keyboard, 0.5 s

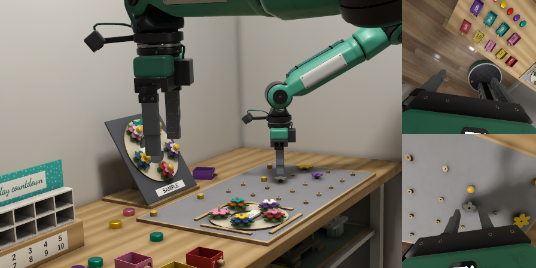R 206 434 1764, 1 100 0, 14 0 99, 43. L -60 173 912, 0 100 0, 19 0 98, 110. Base. Camera 483, -1 18 98, 100 4 0

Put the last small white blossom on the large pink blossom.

R> f18 w2
